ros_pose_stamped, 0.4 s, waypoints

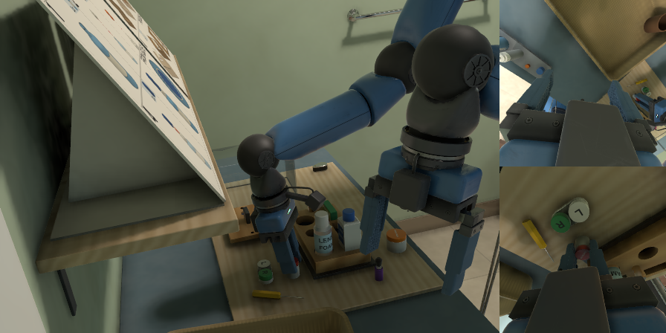R 551 -258 841, -11 14 -98, -77 -64 -1, 24. L 612 85 1054, 20 -5 -98, 20 -98 9, 94. Base. Camera 990 422 1412, -44 -80 -41, -84 53 -12
right_pose: {position: {x: 0.5513, y: -0.2576, z: 0.8406}, orientation: {x: -0.901, y: 0.424, z: 0.078, w: 0.040}}
right_gripper: {position: 0.0243}
left_pose: {position: {x: 0.6123, y: 0.0847, z: 1.0541}, orientation: {x: 0.989, y: 0.105, z: 0.097, w: 0.036}}
left_gripper: {position: 0.0940}
base: {forward: 0.0000, left: 0.0000, turn_left: 0.000}

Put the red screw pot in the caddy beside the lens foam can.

right_pose: {position: {x: 0.5514, y: -0.2732, z: 0.8610}, orientation: {x: -0.901, y: 0.424, z: 0.078, w: 0.040}}
right_gripper: {position: 0.0009}
left_pose: {position: {x: 0.6123, y: 0.0848, z: 1.0541}, orientation: {x: 0.989, y: 0.105, z: 0.097, w: 0.036}}
